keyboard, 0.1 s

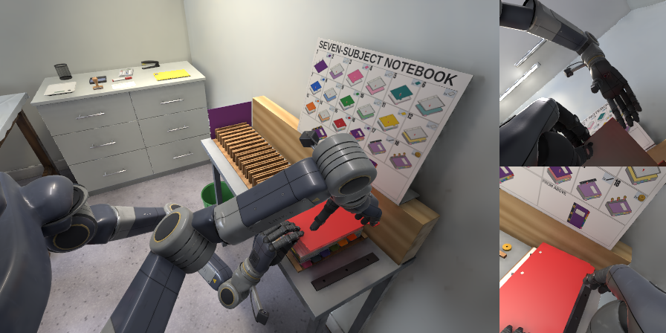R 185 414 367, -18 97 14, 89 10 43, 96, tips 15 -12 123, 21 106 124, 4 106 125, -13 107 122, -28 104 102. L 115 504 395, 87 -25 43, 21 97 13, 0, tips 15 -42 123, 22 -53 125, 5 -51 125, -12 -50 122, -27 -49 109. Base. Camera 594, 0 60 80, 100 1 0

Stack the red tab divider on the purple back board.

L> a3 f2 w4 k1
